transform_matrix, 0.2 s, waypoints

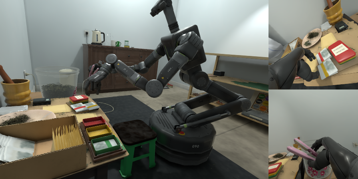R 752 -178 160, 44 79 -42, 78 -11 61, 36, tips 14 20 124, 23 72 125, 6 70 125, -10 41 61, -22 40 55. L 683 208 106, 7 4 -100, -76 -64 -8, 45, tips 15 -17 124, 23 -76 125, 6 -77 125, -10 -40 66, -21 -39 59. Base. Camera 538 1031 379, -11 -95 -28, -99 9 8
right matrix: -0.440 0.785 0.437 0.752 0.597 -0.107 0.795 -0.178 0.670 0.610 -0.422 0.160; gripper: 0.036; thumb: 0.014 0.020 0.124; index: 0.023 0.072 0.125; middle: 0.006 0.070 0.125; ring: -0.010 0.041 0.061; little: -0.022 0.040 0.055
left matrix: 0.644 -0.762 0.069 0.683 -0.765 -0.642 0.043 0.208 0.012 -0.081 -0.997 0.106; gripper: 0.045; thumb: 0.015 -0.017 0.124; index: 0.023 -0.076 0.125; middle: 0.006 -0.077 0.125; ring: -0.010 -0.040 0.066; little: -0.021 -0.039 0.059
base: 0.000 0.000 0.000

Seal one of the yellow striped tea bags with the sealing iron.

right matrix: -0.441 0.784 0.437 0.751 0.598 -0.107 0.795 -0.178 0.670 0.612 -0.421 0.161; gripper: 0.021; thumb: 0.014 0.025 0.124; index: 0.024 0.070 0.125; middle: 0.006 0.068 0.124; little: -0.021 0.040 0.056
left matrix: 0.657 -0.751 0.072 0.688 -0.754 -0.654 0.056 0.186 0.005 -0.091 -0.996 0.103; gripper: 0.040; thumb: 0.015 -0.022 0.124; index: 0.023 -0.073 0.125; middle: 0.006 -0.074 0.125; ring: -0.010 -0.040 0.065
